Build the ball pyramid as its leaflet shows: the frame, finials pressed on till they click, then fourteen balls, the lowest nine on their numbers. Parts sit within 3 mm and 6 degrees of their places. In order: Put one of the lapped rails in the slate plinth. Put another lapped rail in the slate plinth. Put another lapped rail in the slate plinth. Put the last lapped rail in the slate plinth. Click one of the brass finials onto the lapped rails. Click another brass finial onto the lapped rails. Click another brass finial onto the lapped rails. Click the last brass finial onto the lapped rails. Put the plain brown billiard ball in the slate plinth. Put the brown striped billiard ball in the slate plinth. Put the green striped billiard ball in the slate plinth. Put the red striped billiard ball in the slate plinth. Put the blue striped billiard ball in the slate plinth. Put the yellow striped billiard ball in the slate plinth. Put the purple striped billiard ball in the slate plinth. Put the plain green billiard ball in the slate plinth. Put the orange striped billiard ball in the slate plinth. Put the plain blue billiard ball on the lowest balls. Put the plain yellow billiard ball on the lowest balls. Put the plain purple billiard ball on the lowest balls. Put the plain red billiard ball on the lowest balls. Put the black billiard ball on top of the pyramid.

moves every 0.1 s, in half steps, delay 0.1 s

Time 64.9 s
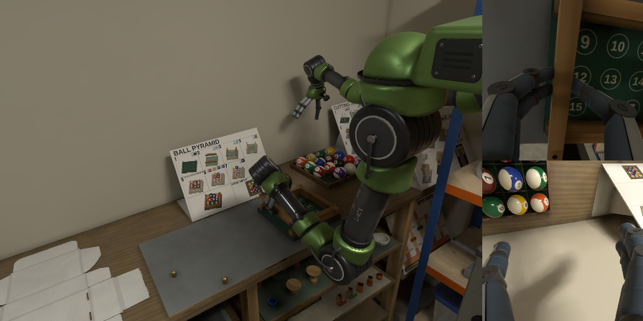C525 R569615600465594499422470445126t500425646i512574647m488574647e617575517 L521666490495596527586491550015t500515644i512483646m488483647e554647400

L503506499
L503506497
hold
hold
hold
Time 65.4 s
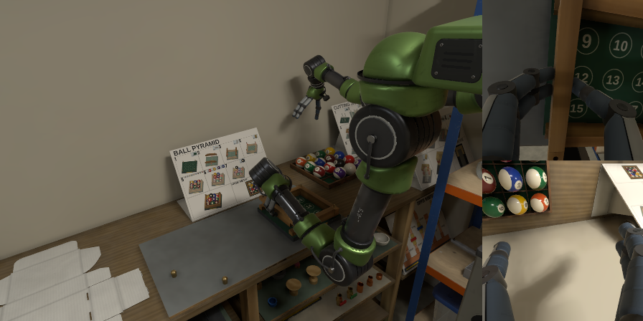C525 R569615600465594499422470445126t500425646i512574647m488574647e617575517 L521667489495596527586491550015t500515644i512484646m488483646e554647399

hold
L501502498502500501500
L499506497506500500500
L499508497t500485494i500516493
L499508497
L501504498
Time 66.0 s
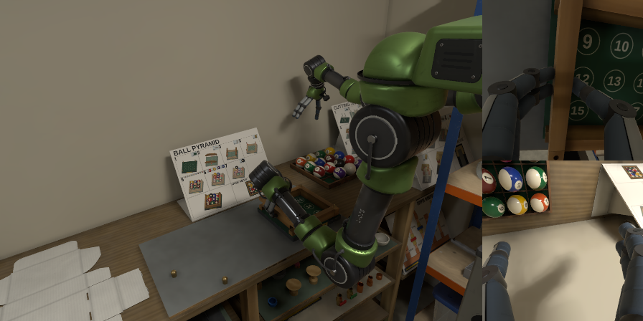C525 R569615600465594499422470445126t500425646i512574647m488574647e617575517 L521669489495595529586489550015t500515644i512484646m488483646e555647398

L501504496
hold
L501502498
hold
hold
